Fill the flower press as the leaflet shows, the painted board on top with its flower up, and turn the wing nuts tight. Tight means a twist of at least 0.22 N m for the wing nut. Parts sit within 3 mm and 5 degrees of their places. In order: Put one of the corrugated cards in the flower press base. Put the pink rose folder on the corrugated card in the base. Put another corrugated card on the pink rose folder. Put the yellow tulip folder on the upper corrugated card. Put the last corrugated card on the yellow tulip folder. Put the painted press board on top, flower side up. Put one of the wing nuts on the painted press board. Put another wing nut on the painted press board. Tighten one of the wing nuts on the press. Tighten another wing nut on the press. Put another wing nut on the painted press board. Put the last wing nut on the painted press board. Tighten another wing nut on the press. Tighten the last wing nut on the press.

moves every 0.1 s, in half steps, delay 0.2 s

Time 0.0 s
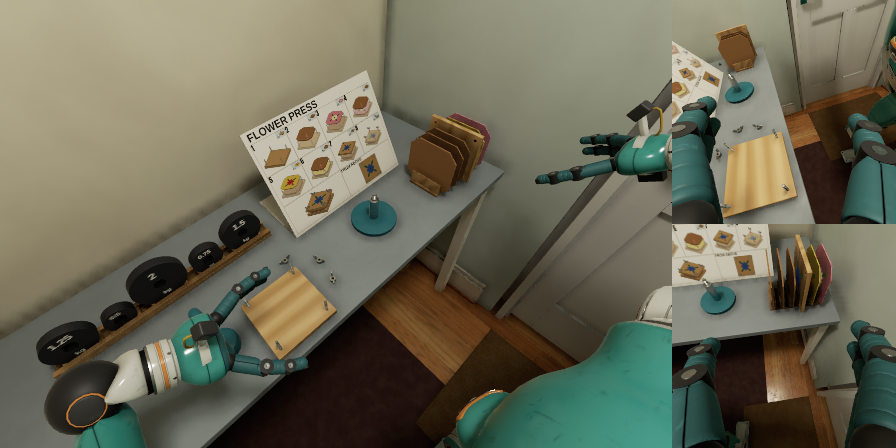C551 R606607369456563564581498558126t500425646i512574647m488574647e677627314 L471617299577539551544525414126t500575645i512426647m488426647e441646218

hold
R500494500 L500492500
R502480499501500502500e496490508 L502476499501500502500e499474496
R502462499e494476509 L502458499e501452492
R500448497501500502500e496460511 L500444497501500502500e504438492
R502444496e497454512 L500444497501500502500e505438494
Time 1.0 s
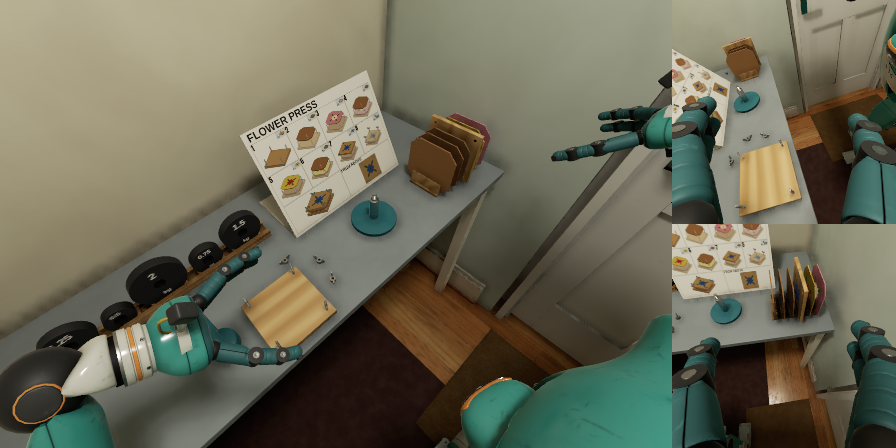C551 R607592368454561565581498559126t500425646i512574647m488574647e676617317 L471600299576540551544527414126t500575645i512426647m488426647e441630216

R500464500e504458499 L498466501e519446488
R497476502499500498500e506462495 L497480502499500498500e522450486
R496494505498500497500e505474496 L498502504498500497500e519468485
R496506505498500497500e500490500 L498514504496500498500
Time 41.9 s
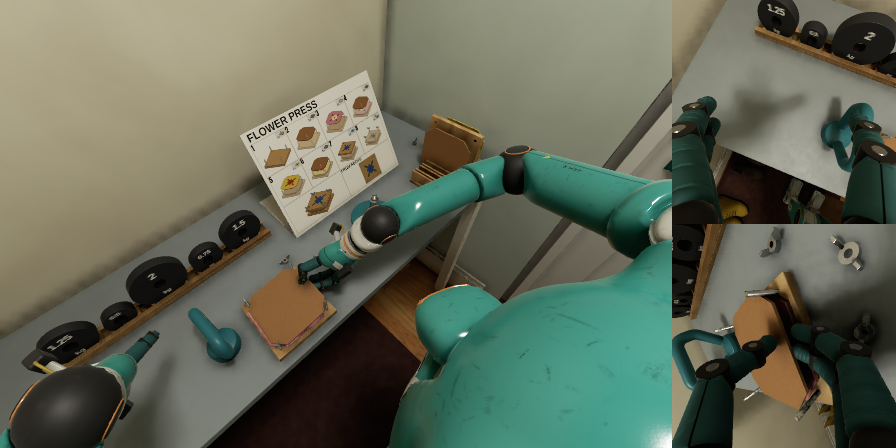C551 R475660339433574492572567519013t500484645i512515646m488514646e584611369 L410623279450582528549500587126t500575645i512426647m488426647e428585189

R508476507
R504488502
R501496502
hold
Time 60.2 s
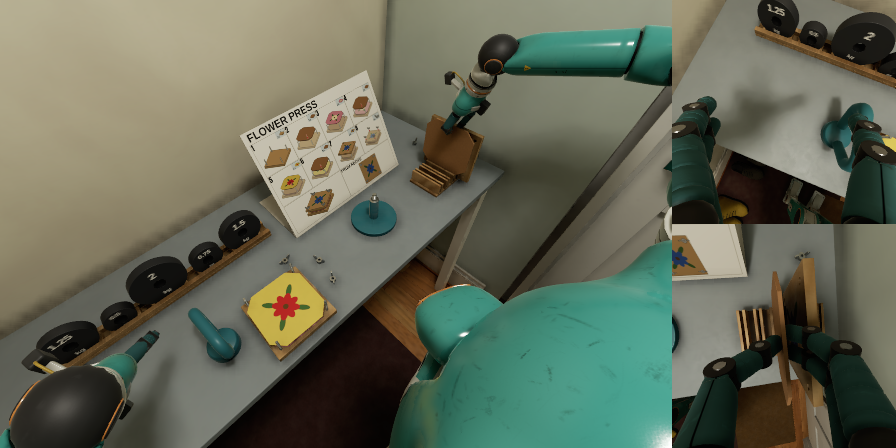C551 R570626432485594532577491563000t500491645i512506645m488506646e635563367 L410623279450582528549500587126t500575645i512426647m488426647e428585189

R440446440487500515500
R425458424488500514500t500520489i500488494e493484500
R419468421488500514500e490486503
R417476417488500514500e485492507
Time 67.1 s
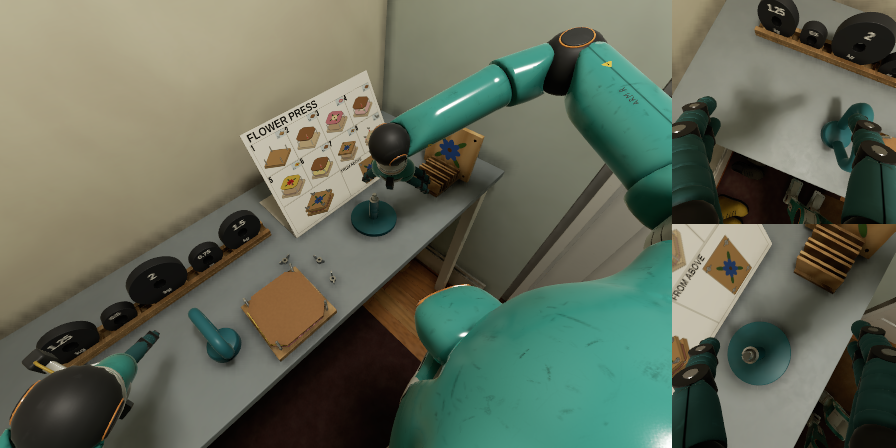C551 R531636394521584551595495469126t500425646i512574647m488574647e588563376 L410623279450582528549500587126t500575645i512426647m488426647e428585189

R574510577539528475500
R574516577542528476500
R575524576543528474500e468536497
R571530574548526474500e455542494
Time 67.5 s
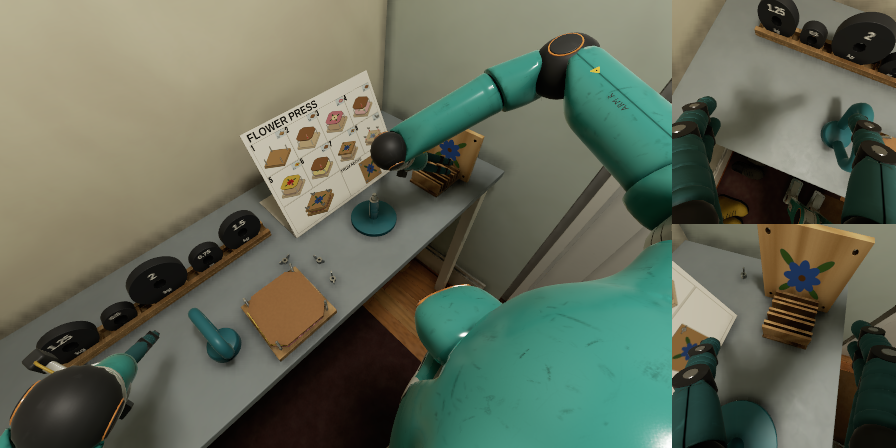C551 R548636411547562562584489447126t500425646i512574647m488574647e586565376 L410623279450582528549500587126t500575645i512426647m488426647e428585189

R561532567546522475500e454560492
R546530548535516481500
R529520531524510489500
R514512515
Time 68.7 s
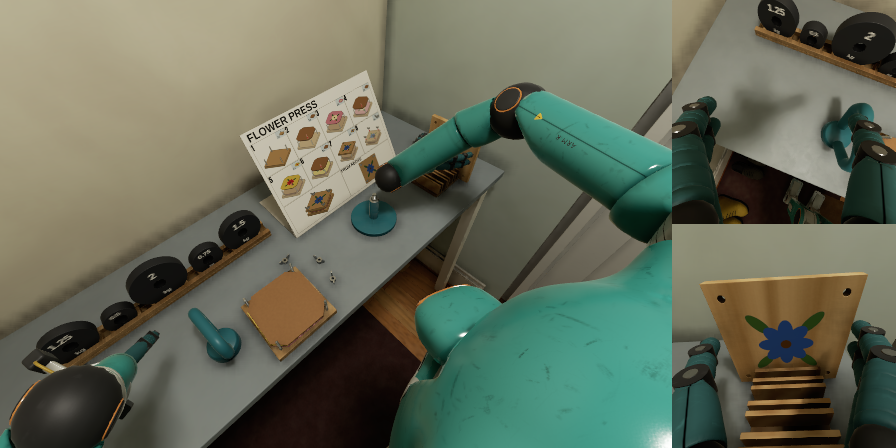C551 R568644431574518565566500425126t500424645i512575646m488575647e576582374 L410623279450582528549500587126t500575645i512426647m488426647e428585189

Rt500485487m500517488
Rt500492493m500509493
hold
hold
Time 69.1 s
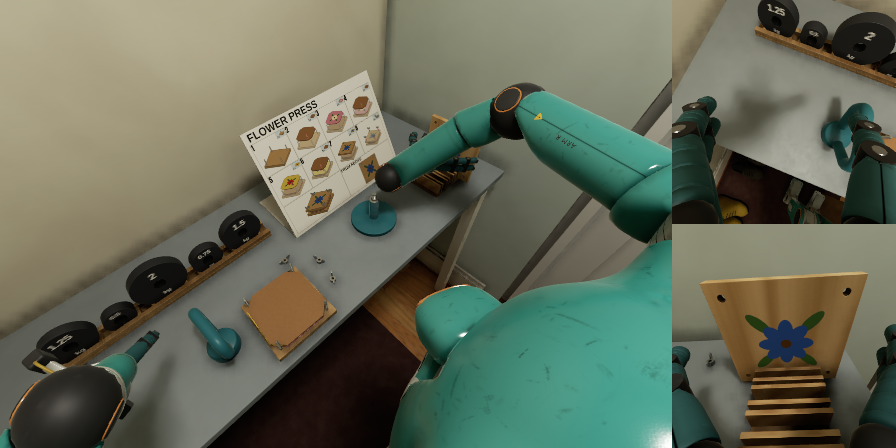C551 R568644431574518565566500425126t500401628i512599631m488599632e576582374 L410623279450582528549500587126t500575645i512426647m488426647e428585189

R510506507t500503502i500497501m500497501
R519512515i500498502m500498502
R530518523i500498501m500497501
R532520526497502500500t500504503i500497502m500497502
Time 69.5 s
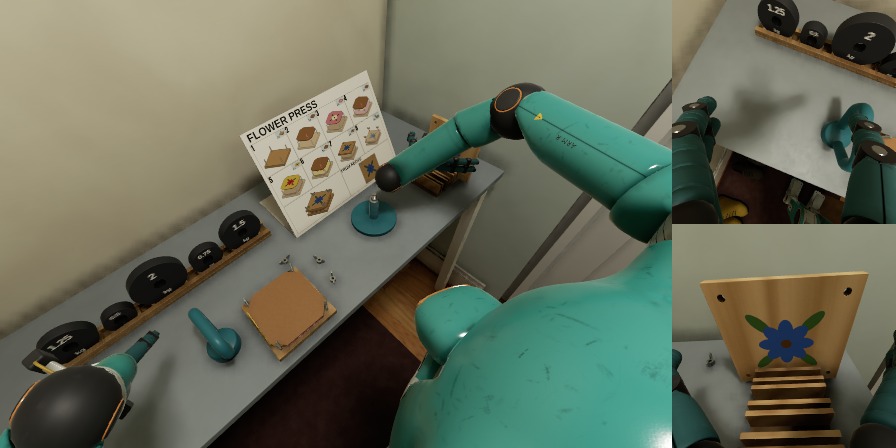C551 R569644432574518565566500425126t500399626i512601629m488602629e576582375 L410623279450582528549500587126t500575645i512426647m488426647e428585189

R530522523t500500501i500499500m500499500
R523520520500500500500
R517516515i500501499
R511510512t500504504i500495503m500495503
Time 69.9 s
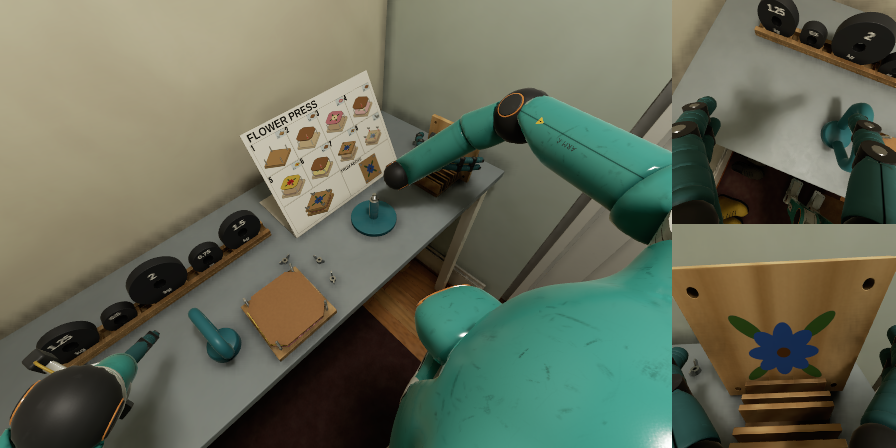C551 R575648437575518564565499424126t500402629i512598632m488598632e579585375 L410623279450582528549500587126t500575645i512426647m488426647e428585189

R506504505t500513510i500487508m500487508
Rt500514510i500487508m500487508
Rt500507505i500490507m500490507
Rt500506504i500498501m500499500
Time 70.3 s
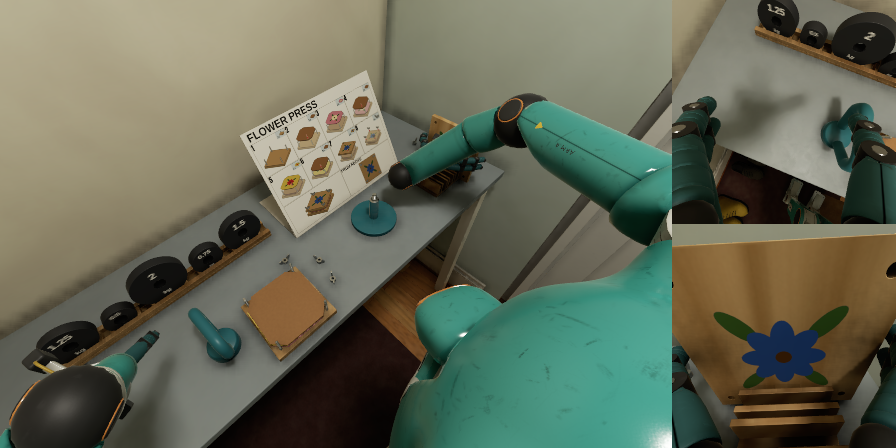C551 R578651439574518565566499425126t500405632i512594634m488594634e580587375 L410623279450582528549500587126t500575645i512426647m488426647e428585189

Rt500515508i500492504m500493503
Rt500524511i500485506m500486505
Rt500526511i500482508m500483507
Ri500481509m500483508
Rm500483508
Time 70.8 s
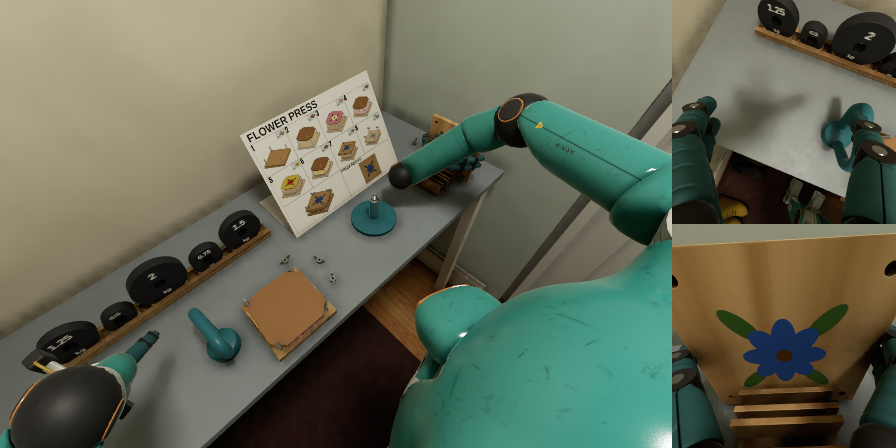C551 R578651439574518565566499425126t500412637i512589637m488588637e580587375 L410623279450582528549500587126t500575645i512426647m488426647e428585189

Ri500481509
Rm500482508
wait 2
R500490500
R500476500
R498454501
R500436500
R495426496498500501500t500522509i500480509m500481508
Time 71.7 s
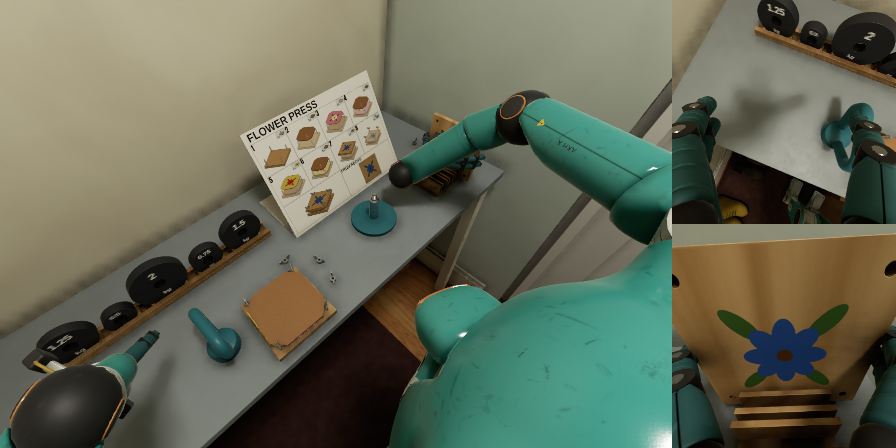C551 R578649439574518565566499425126t500413637i512589637m488588637e580585375 L410623279450582528549500587126t500575645i512426647m488426647e428585189

R489426488496500505500
R471438472491500512500
R454454457485502517500
R443468445482502519500
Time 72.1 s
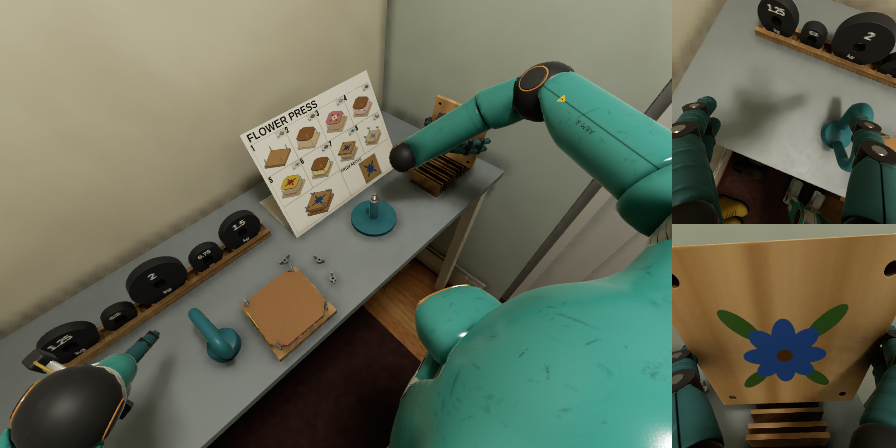C551 R577634438574520565566499425126t500412637i512589637m488588637e585573377 L410623279450582528549500587126t500575645i512426647m488426647e428585189

R437476440481500522500e486456491
R434482437481500522500e473452488
R433484435483502521500e465450484
R434492432482502519500e468466487
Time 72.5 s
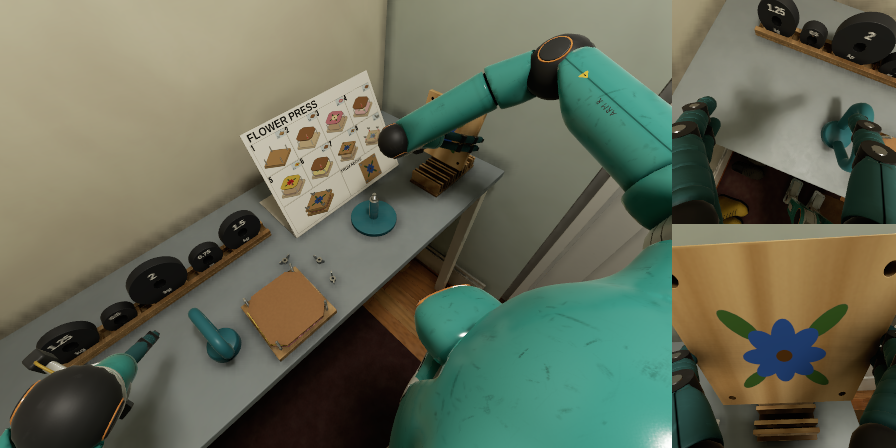C551 R565627427570538561566499425126t500412637i512589637m488587637e585563376 L410623279450582528549500587126t500575645i512426647m488426647e428585189

R432490434482500519500t500521510i500480509m500481509e468468484
R433494435482500519500e465470484
R433496435483500518500e468478484
R433500435485500517500
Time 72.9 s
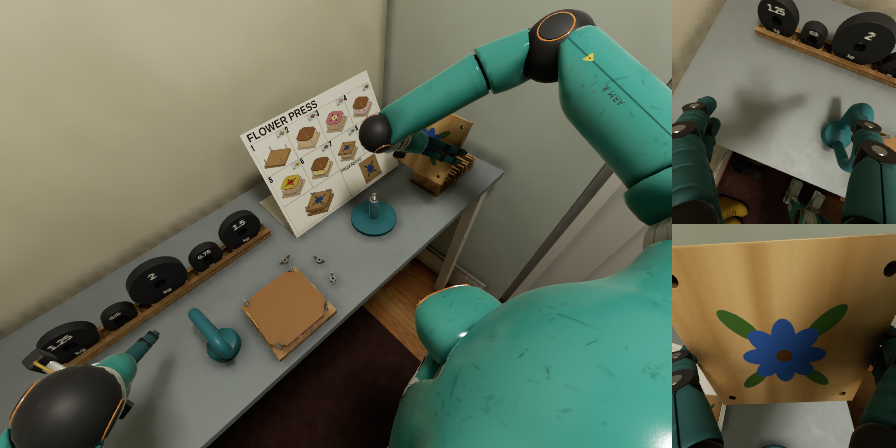C551 R551625413563555555566499425126t500412637i512588637m488587637e578555373 L410623279450582528549500587126t500575645i512426647m488426647e428585189

R433498435486500518500
R435504434483502518500
R433504435483500518500
R433506435483500518500
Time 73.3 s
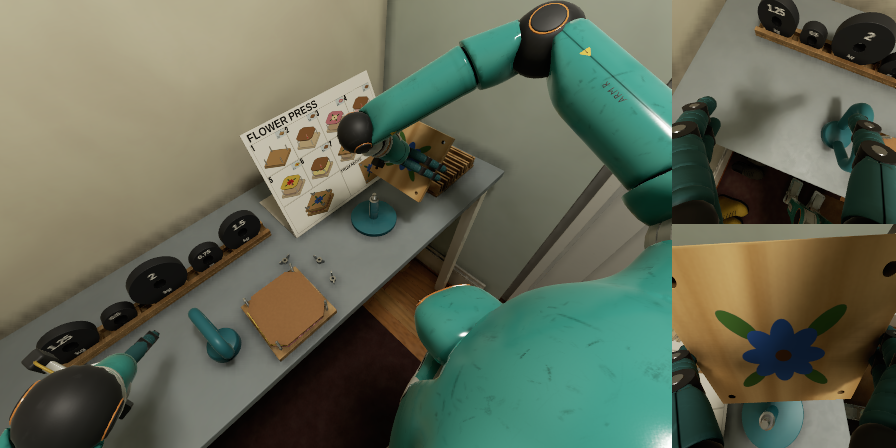C551 R536625398554569548566500425126t500411636i512588637m488587638e571552370 L410623279450582528549500587126t500575645i512426647m488426647e428585189

R432506434485500517500
R433508435485500517500
R433510435485500517500
R435514434485500517500
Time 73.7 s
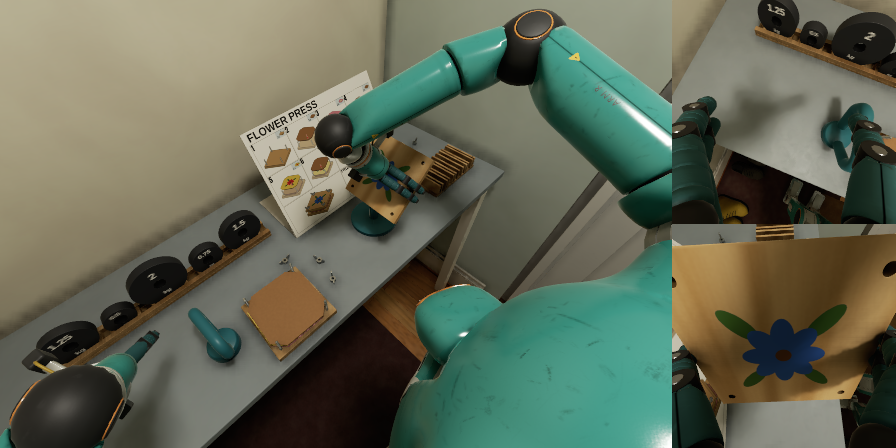C551 R521626384545580539566499425126t500411636i512588637m488587638e564553367 L410623279450582528549500587126t500575645i512426647m488426647e428585189

R435514434486500518500
R434516437485500519500
R433518435483500518500
R435520434483500518500
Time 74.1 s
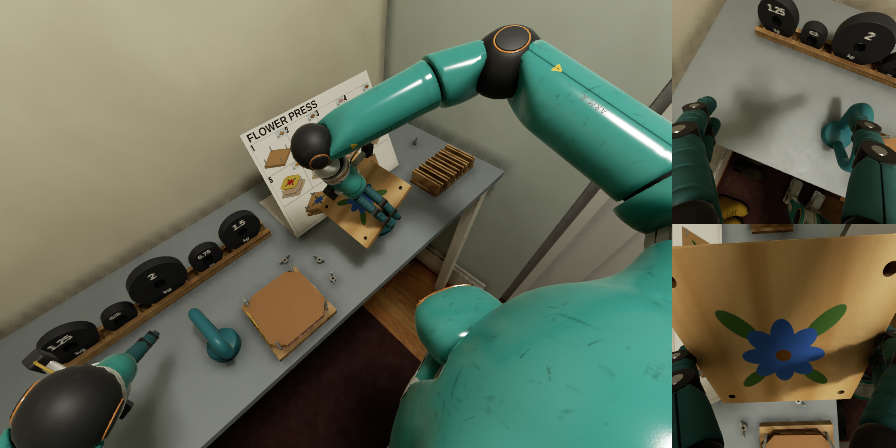C551 R506629370534589530566500425126t500411637i512588637m488587638e556556364 L410623279450582528549500587126t500575645i512426647m488426647e428585189

R435522434485500519500t500521510e467516480
R434524437485500519500
R436526438483500518500
R438530439482500519500
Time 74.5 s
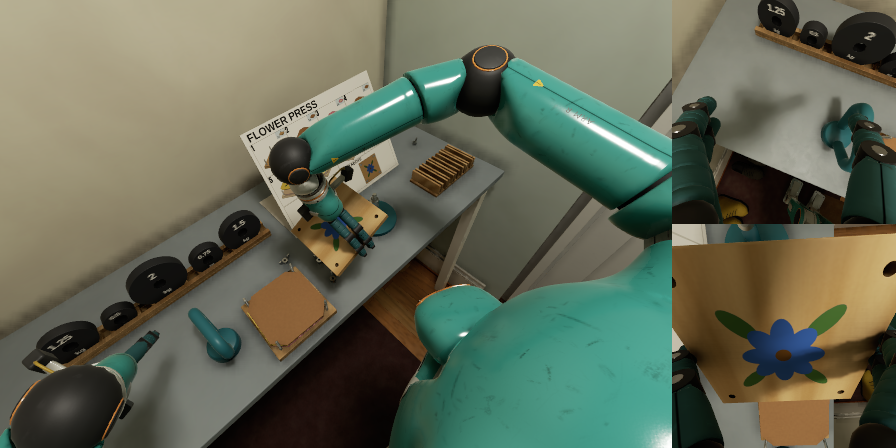C551 R491634355522596519566500425126t500411636i512588637m488587638e549561360 L410623279450582528549500587126t500575645i512426647m488426647e428585189

R440530440483500521500
R441532442483500521500
R444538442483500521500
R445542444483500521500
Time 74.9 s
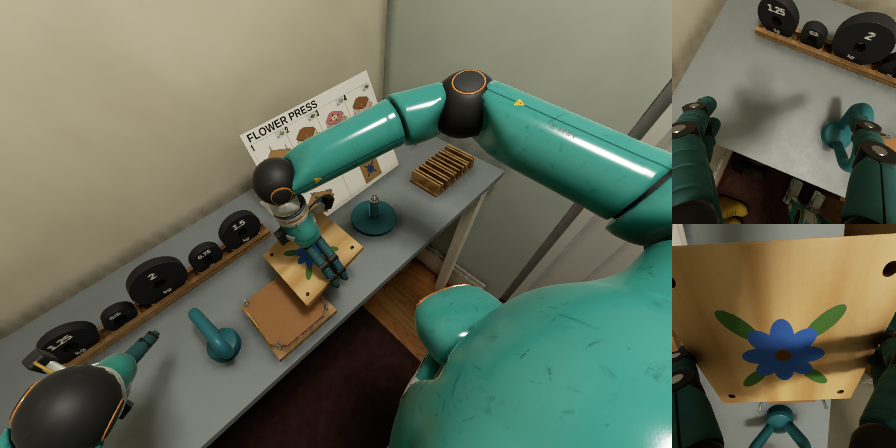C551 R477640342509599506566499425126t500411636i512587637m488586638e543567356 L410623279450582528549500587126t500575645i512426647m488426647e428585189

R448542449483500521500
R461534462488500517500
R473522475491500512500
R488508487495500506500
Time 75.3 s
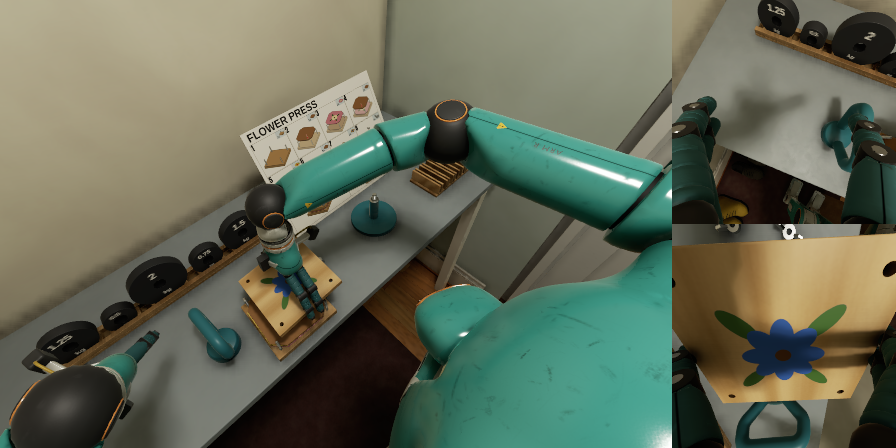C551 R465649330494600494566499425126t500411636i512587637m488586638e539576352 L410623279450582528549500587126t500575645i512426647m488426647e428585189

R498502497
hold
hold
R502504499
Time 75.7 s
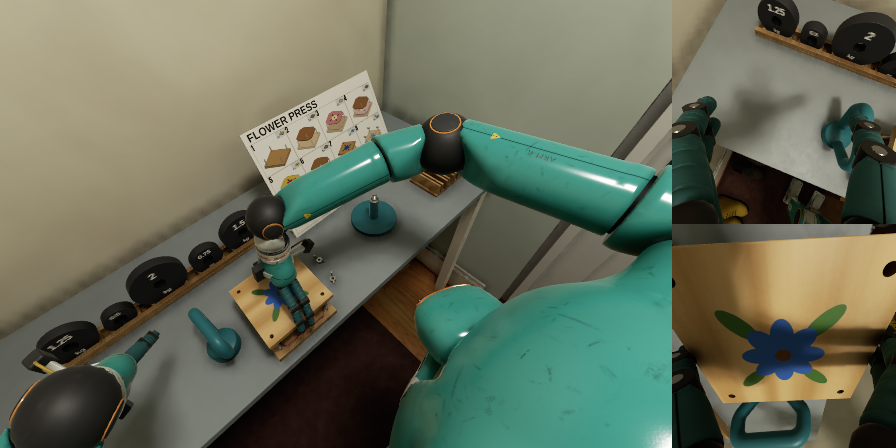C551 R461652326489599490566500425126t500411636i512587637m488586638e538579352 L410623279450582528549500587126t500575645i512426647m488426647e428585189

R502508499498498501500
R503514498
R504516499
R504516499498500501500
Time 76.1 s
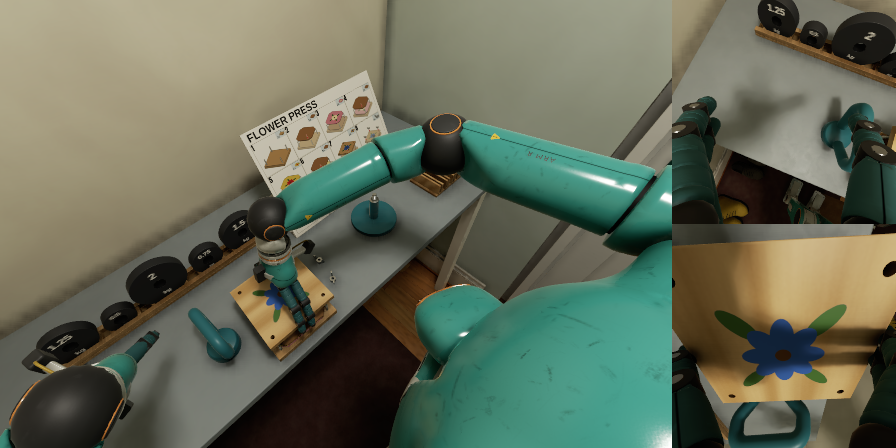C551 R461654326489599489566500425126t500411636i512587637m488586638e538580352 L410623279450582528549500587126t500575645i512426647m488426647e428585189

R502514499
R500516500
R500518500
R500520500
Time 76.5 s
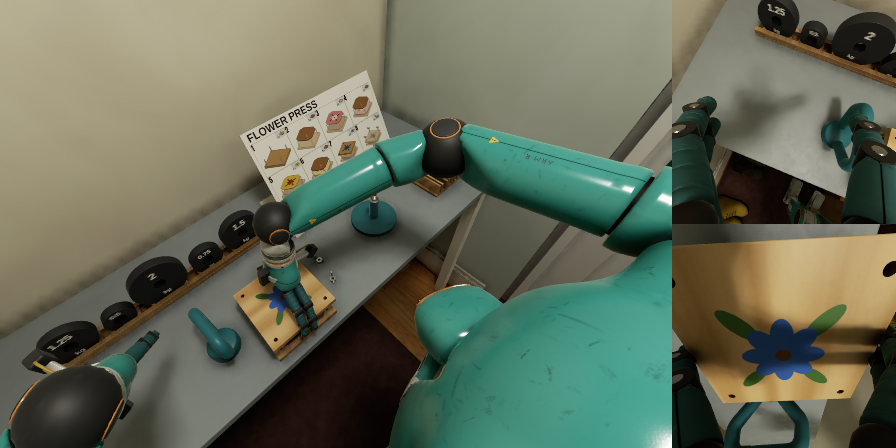C551 R462657326488599488567499425126t500411636i512587638m488586638e539582352 L410623279450582528549500587126t500575645i512426647m488426647e428585189

R500522500
R500522500
R500516500
R500506500
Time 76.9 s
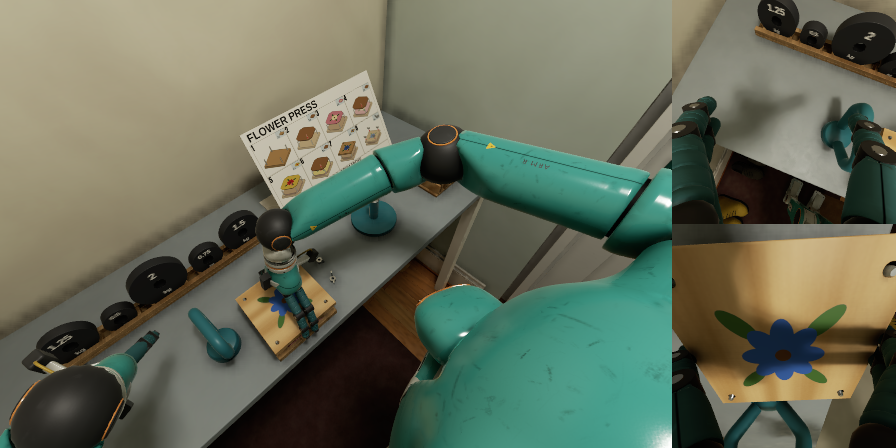C551 R462662326488599488567499425126t500411636i512587637m488586638e539585351 L410623279450582528549500587126t500575645i512426647m488426647e428585189

R500500500
hold
hold
R500502500t500510506i500490505m500491505 L502500503t500492500i500509500m500509500
Rt500501500i500500501m500500501 L504500505t500488500i500512500m500512500
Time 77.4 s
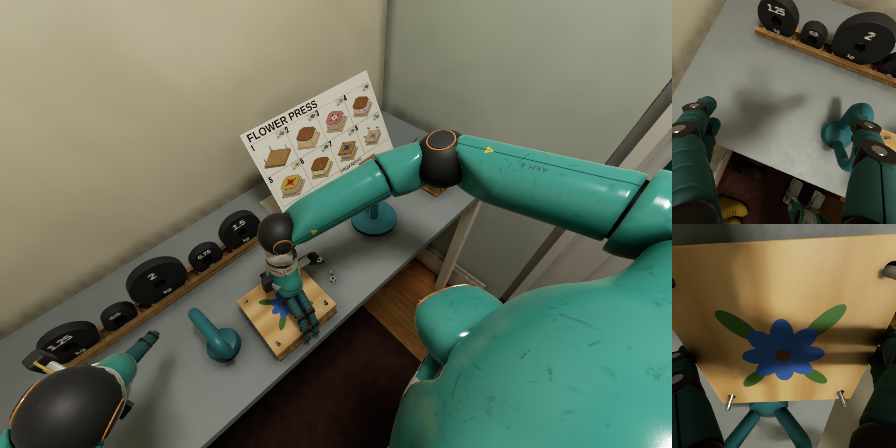C551 R462664326488599488567499425126t500411636i512587637m488586638e539586351 L410623279450582528549500587126t500575645i512426647m488426647e428585189

Rt500499499i500502499m500501499 Lt500489500i500511500m500511500
R500500500t500498498i500503498m500502498 Lt500491499i500511499m500511499
R500496500t500497498i500503498m500503498 Lt500493500i500511500m500511500
R500486500t500497497i500503498m500504498 Lt500494500i500511500m500511500
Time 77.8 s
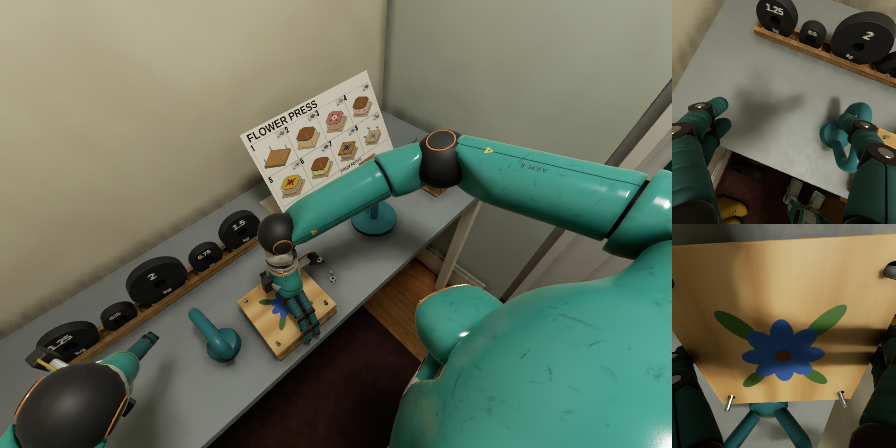C551 R462664326488599488567499425126t500409635i512590636m488589637e538586351 L410623280450582528549500587108t500563646i512438647m488438647e428584190

R500466500t500497497 Lt500494500i500512500m500512500
R500452500i500502499m500503498 Lt500493500i500512500m500512500
R500454500i500502499 Lt500492500i500512500m500512500
R500462500t500503503i500496503m500497502 Lt500492500i500512500m500512500
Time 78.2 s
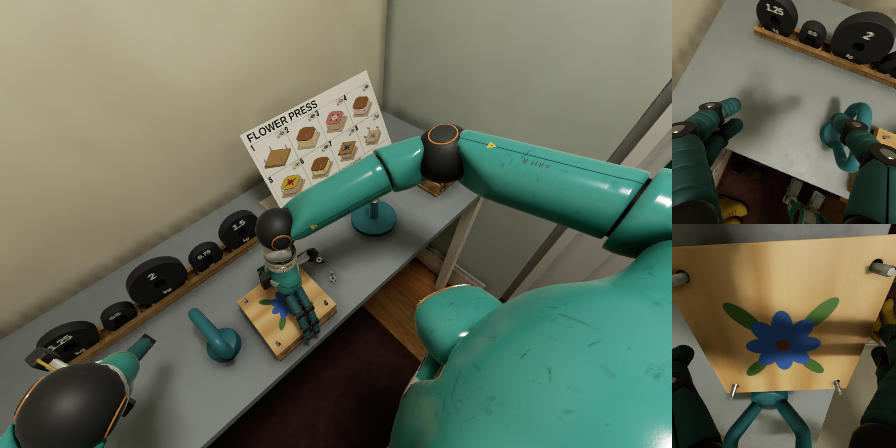C551 R462659326488599488567500425126t500405632i512593634m488592635e539584352 L410623280450582528549500587087t500556646i512452647m488452647e428584190

R500474500t500510509i500489508m500489508 Lt500491500i500512500m500512500
R500484500t500510508i500489507 Lt500491500i500512500m500512500
R500492500t500512509i500490507m500488508 Lt500491500i500512500m500512500
Rt500514508i500486507m500485507 Lt500490500i500512500m500512500
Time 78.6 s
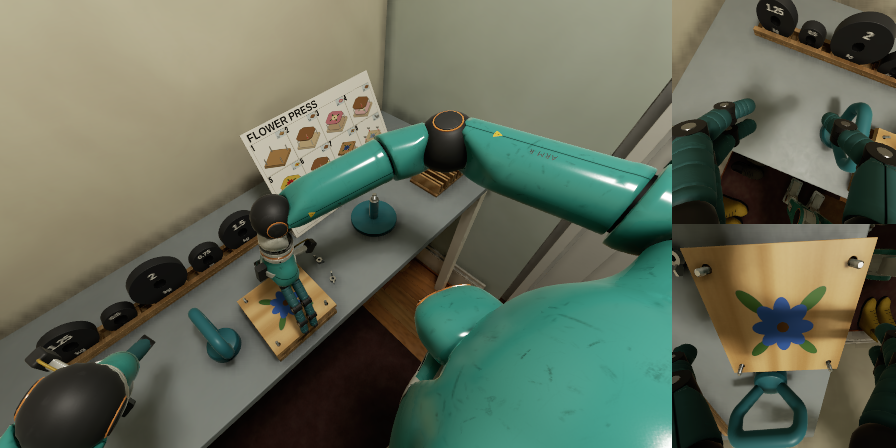C551 R462652326488599488567499425126t500410636i512588638m488588638e539579353 L410623280450582528549500587063t500546646i512466647m488466647e428584190

Rt500513506i500487506m500486505 Lt500488500i500505500m500505500
Rt500512504i500487504m500487503 Lt500488500i500505500m500505500
Ri500490501m500489501 Lt500488500i500503500m500503500
Ri500487500m500487500 Lt500496499i500504499m500504499
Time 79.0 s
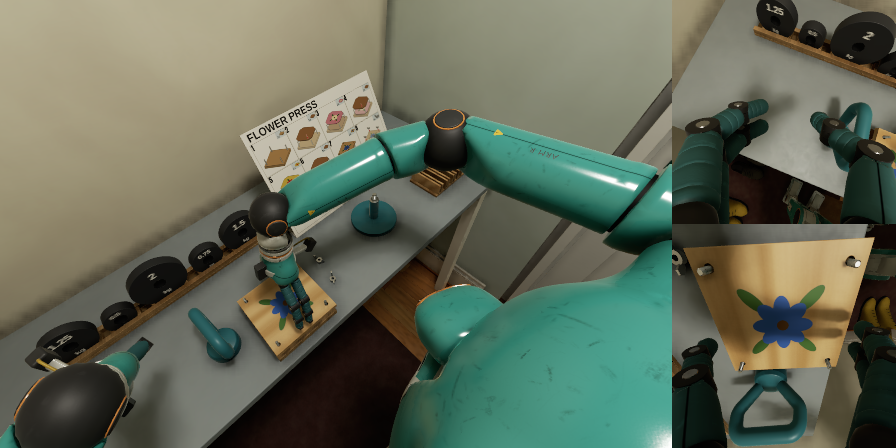C551 R462651326488599488567499425126t500425645i512574646m488572646e539579353 L410623280450582528549500587040t500534646i512477647m488477647e428584190

Rt500502500i500489500m500488500 Lt500497500i500502500m500502500
Rt500505499i500488500m500488500 L500502503499502498500t500495499i500503499m500503499
Rt500510499i500488500m500488500 L499504506496504498500t500485496i500510497m500510497e496506508
Rt500510499i500488500m500488500 L502506509492508496500t500498500i500501500m500501500e492510513
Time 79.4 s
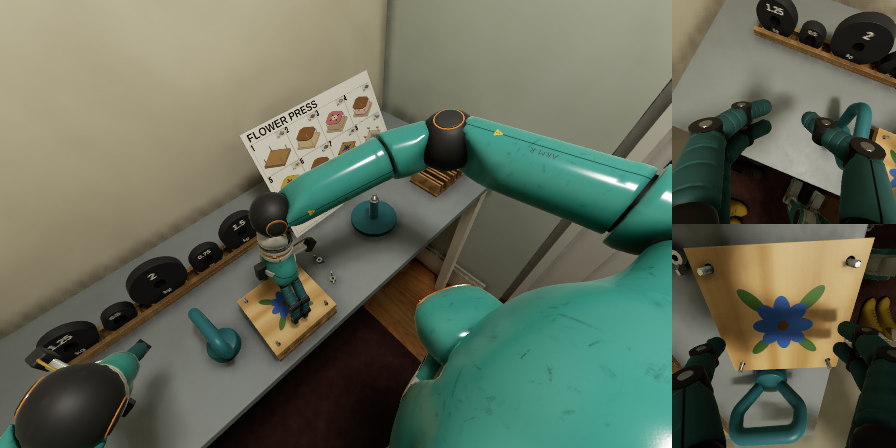C551 R462651326488599488567499425110t500431646i512559647m488557647e539579353 L410623280450582528549500587029t500526645i512480646m488480646e428584190

Rt500510500i500488500m500488500 L502510513491512494500t500493498i500505499m500505499e492510519
Rt500510500i500488500m500488500 L505512519490516493500t500504502i500494502m500494502e490508523
Rt500510500i500488500m500488500 L507514522486522491500e488506527
Rt500510500i500488500m500488500 L509516526483526491500i500495501m500495501e487508535
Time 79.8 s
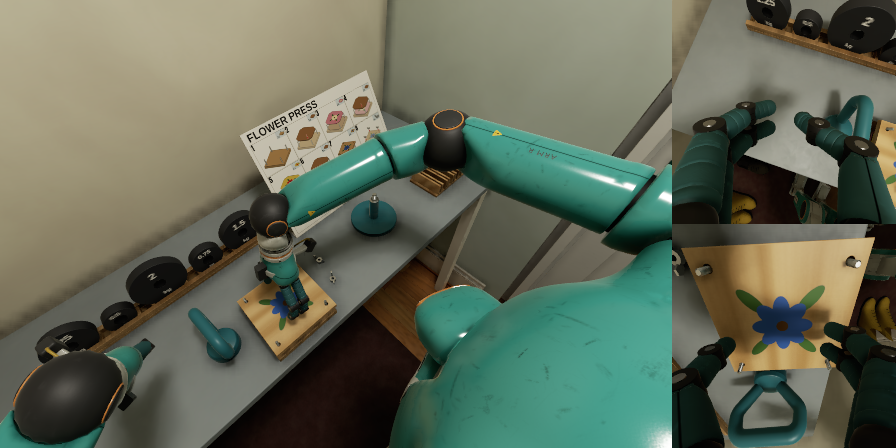C551 R462651326488599488567499425084t500443645i512545647m488544647e539579353 L410625282455585527555503583016t500518644i512485645m488485645e427586193

Rt500510500i500488500m500488500 L510514530483530491500e486508538
Rt500510500i500488500m500488500 L514512535482532489500e484504542
Rt500510500i500488500m500489500 L518512537482536486500t500501500e484502548
Rt500512500i500495500m500495500 L519506538480540487500e483496551
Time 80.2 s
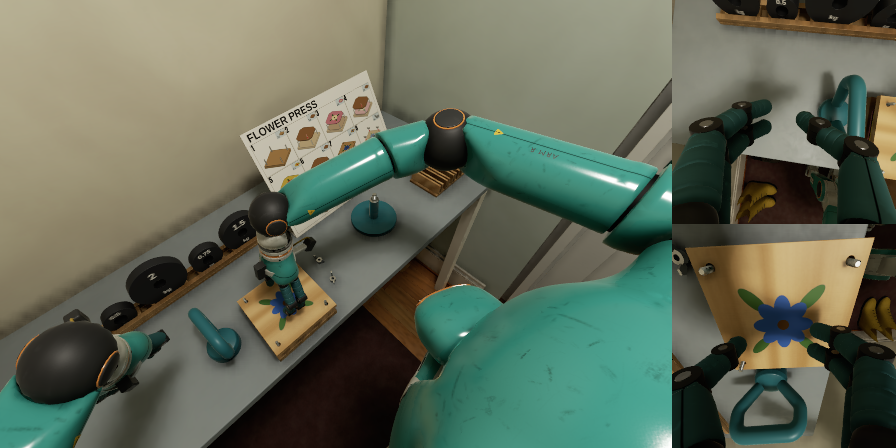C551 R462651326488599488567499425059t500455646i512532647m488530647e539579353 L413628288466591524571509570024t500521645i512480647m488480647e424587200

Rt500512500i500495500m500496500 L522504539480542487500e484492555
Rt500512500i500496500 L521496541482544489500e485486557
Rt500512500 L523494540484546489500e488484557
Rt500505499i500495499m500495499 L525490539484546489500e490480556
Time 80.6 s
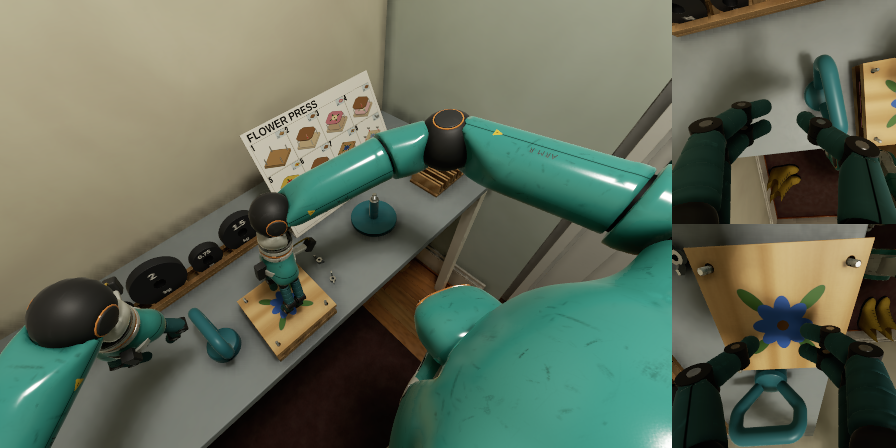C551 R462651326488599488567499425037t500468646i512523647m488522647e539579353 L418629296481597518589510544025t500522645i512480646m488480646e420587211

Rt500503500i500499500m500499500 L522484536486544491500e491474554
Rt500505499i500497499m500496499 L520480533487542492500e494470552
Rt500512497i500492498m500493498 L519480528487538492500e496470548
Rt500501500i500499500m500499500 L515478526488536494500e498470544
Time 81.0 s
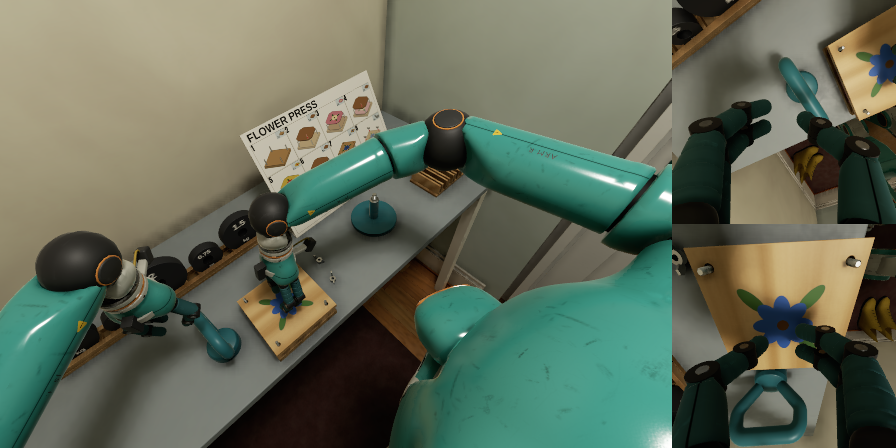C551 R462651326488599488567499425026t500476645i512519646m488519646e539579353 L423627304492599511599507511025t500522645i512480646m488480646e418583223

Rt500498501i500503501m500503501 L514480522491532494500e501472537
L512480519492528496500e501472532
Rt500498501 L509480516493522498500e502476526
Rm500502500 L507486512496518498500e500482520
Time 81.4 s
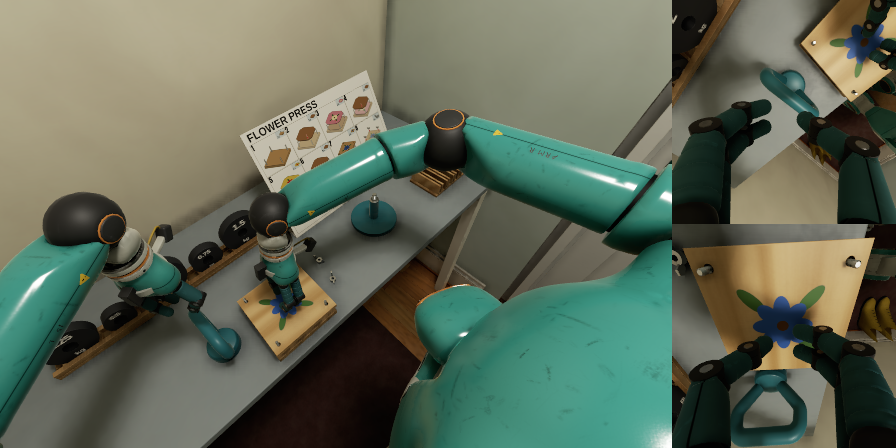C551 R462651326488599488567499425021t500479645i512518646m488518646e539579353 L427622309498600503599502484025t500522645i512480646m488480646e418576233

L504488509498514497500e501484514
L502494503
L502492503500502500500
hold
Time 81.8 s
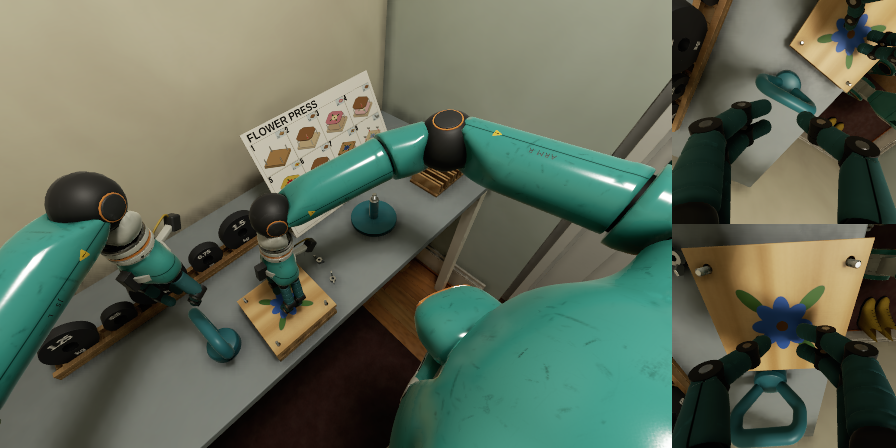C551 R462651326488599488567499425024t500478646i512520647m488520646e539579353 L428619311500600500596500472025t500522645i512480646m488480646e418572238

L500502500
hold
hold
hold
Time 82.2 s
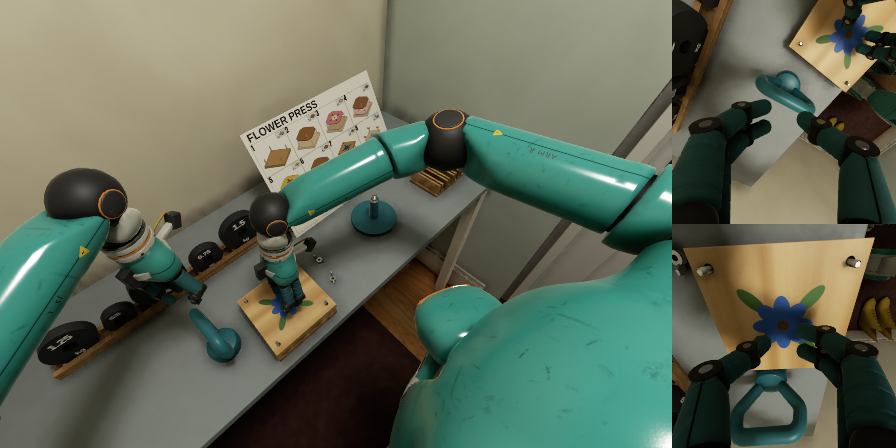C551 R462651326488599488567499425025t500478646i512520647m488520646e539579353 L428619312500600500596500472025t500522645i512480646m488480646e418571238

R510496510504490499500 L508506514
R523492520506480498500 L516516531
R542490536508468497500 L530530553
R558494546511460494500 L543540573
R566506553511456494500 L549548584
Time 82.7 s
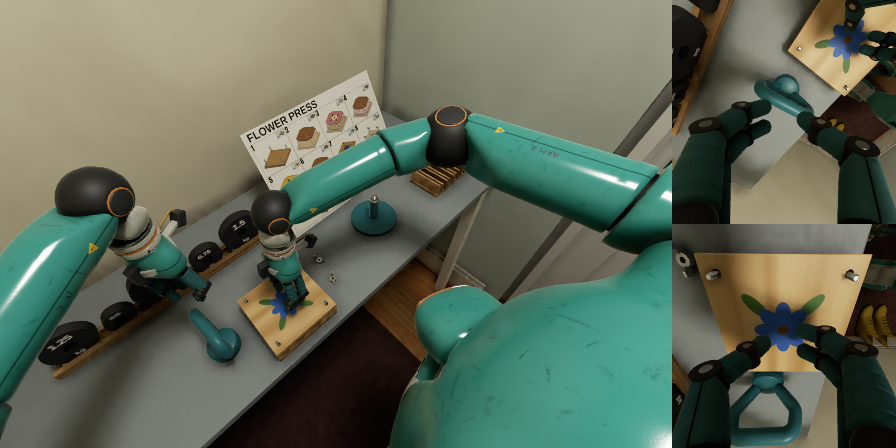C551 R464650328489599490572501430025t500478646i512520647m488520646e541578355 L430620314500600500596500472025t500522645i512480646m488480646e418573241

R567518552511456494500 L547552585
R562532548510458493500 L547558585
R553538543510462493500 L547562585
R539536531506470495500 L549568584
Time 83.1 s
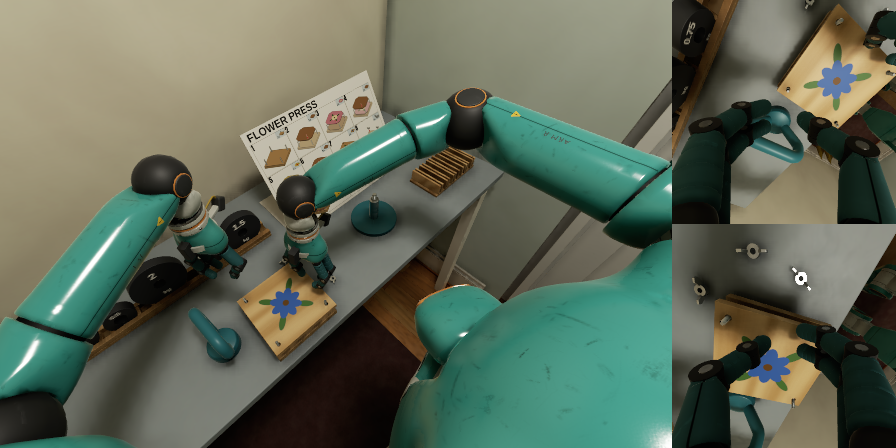C551 R478652338495600495590502456025t500478646i512520647m488520646e550576363 L439630331500600500596499472025t500522645i512480646m488480646e423580259

R523526517505480496500 L546572580
R509512508 L542578571
L534578562
R499500498499500498500 L526560543
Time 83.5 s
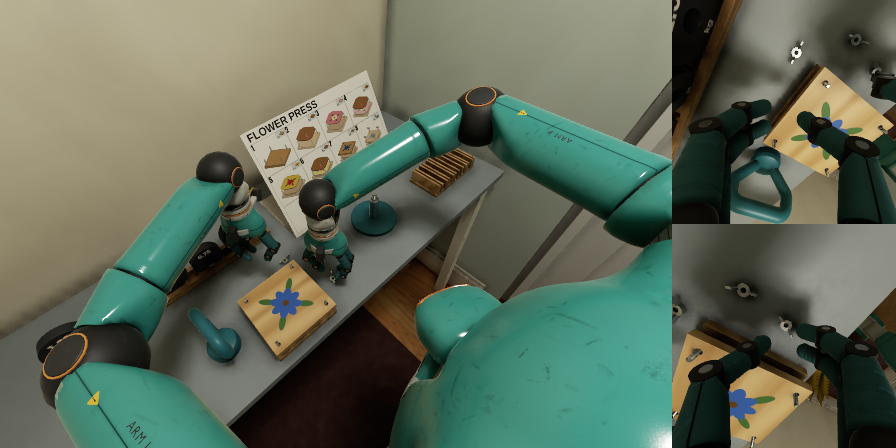C551 R487659345499600500597501478025t500478646i512520647m488520646e555578366 L450645349500600499596499472025t500522645i512480646m488480646e433587277

L516542528
L507520512
R500500500
hold
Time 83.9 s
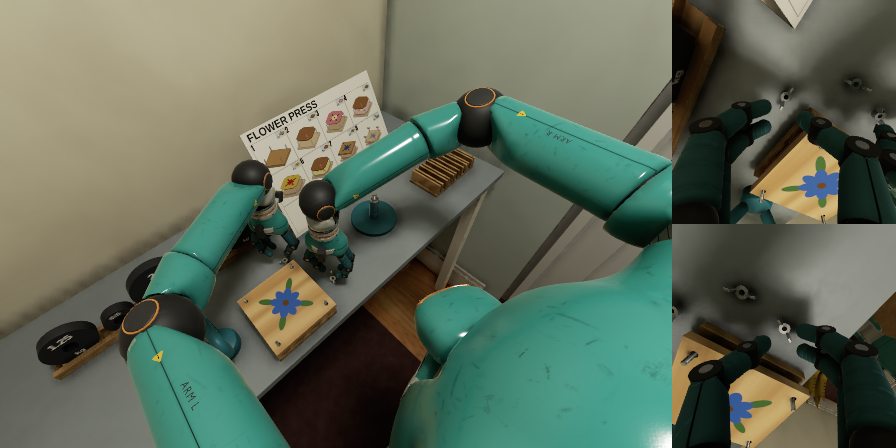C551 R487659346500600500598500479025t500478646i512520647m488520646e555578366 L456658360500600500596500472025t500522645i512480646m488480646e442593286

hold
R500514500t500503500i500498500m500498500 L500514500t500497500i500502500m500502500
R500526500t500504499i500497499 L501528502t500497499
R500538500t500502500i500498500m500498500 L504540502t500498500i500502500m500502500
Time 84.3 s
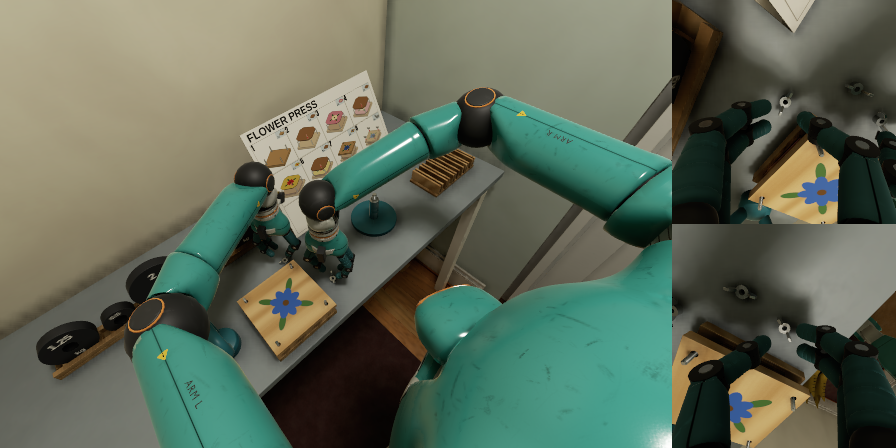C551 R487659345500600500598500479025t500478646i512520647m488520646e555578366 L456659360500600500596500472025t500522645i512480646m488480646e443594286

R501538502t500503499i500497499m500498499 L504540502t500498499i500502499m500502499
R500532500t500500501i500500501m500499500 L503536500t500501500i500499500m500499500
R500522500t500503500i500497500m500496500 L500524500t500498500i500502500m500502500
R500512500t500504500i500496500 L500512500
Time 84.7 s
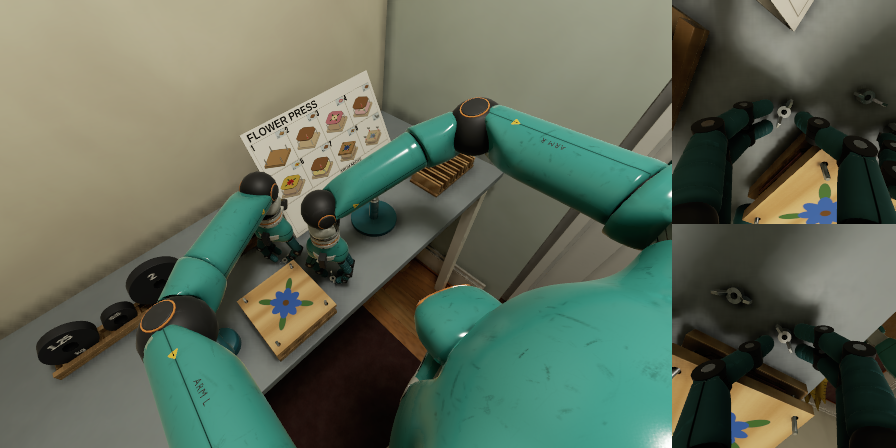C551 R487666346501600500598499479019t500481645i512518646m488518646e554583365 L457666360500600500596500472020t500519645i512482646m488482646e444597287

Rt500505500i500495500m500496500 Lt500497501i500504501m500504501
R503506500500500500500i500495500m500496500 Lt500496500i500504500m500504500
Rt500504500i500495500m500496500 Li500505500m500505500
Rt500505500i500495500m500496500 Lt500495500i500505500m500505500
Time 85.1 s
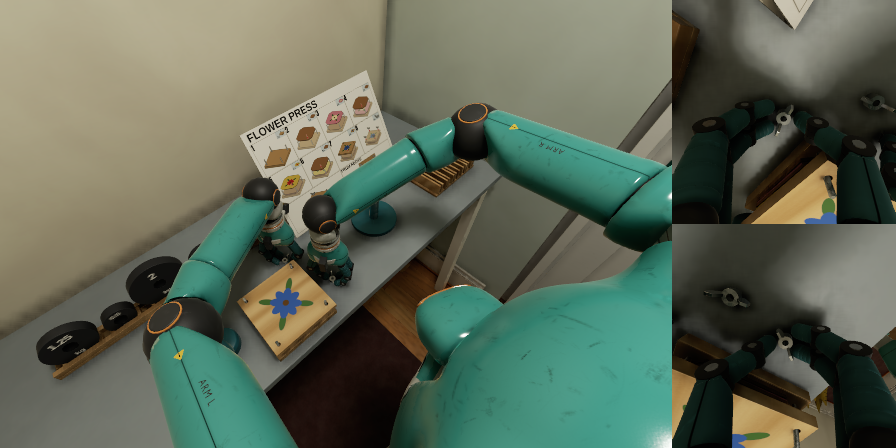C551 R487668346500600500598500479013t500484645i512514646m488515646e554584364 L457669360500600501596500472018t500518645i512483646m488483646e445599287

Ri500495500m500495500 Li500505500m500505500
R503508500t500500499i500495500m500501500 Lt500496500i500505500m500505500
R503508500t500499500i500495500 Lt500495500i500505500m500505500
Rt500504499i500499499m500498499 Lt500499500i500505500m500501500
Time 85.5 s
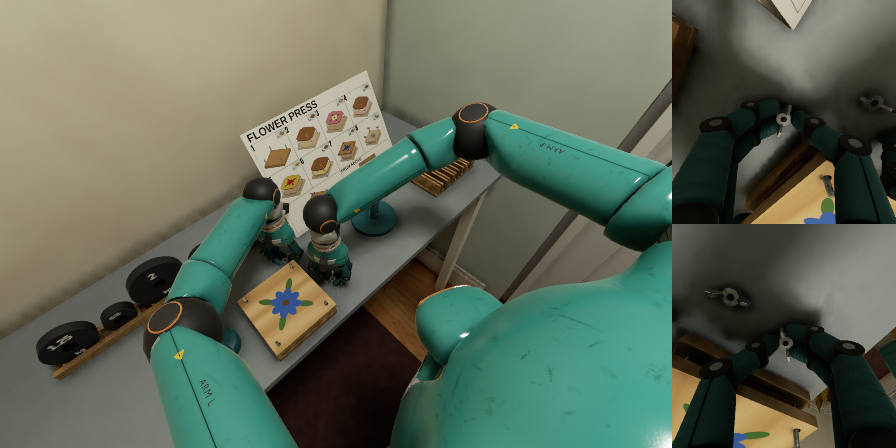C551 R487668346499600500598501479007t500487646i512509647m488512647e554584365 L457669360500600500596500472010t500515645i512488647m488488647e445599287

Rm500497500 Li500505500
Rt500506499i500499499m500496499 Lt500496498i500501499m500503498
Rt500504499
Lm500504499
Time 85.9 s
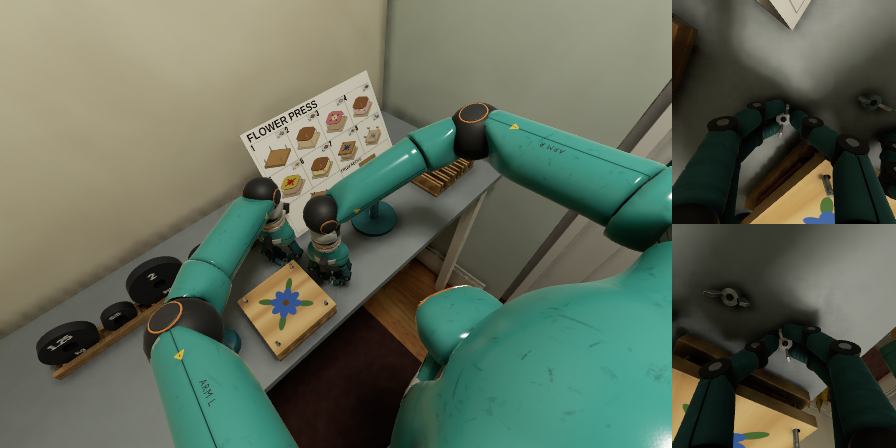C551 R487668346499600500598501479006t500487646i512508646m488512647e554584365 L457668360501600500596500472006t500514646i512493647m488489647e445599287

hold
hold
R503500500 L497500500
R503490500 L497490500
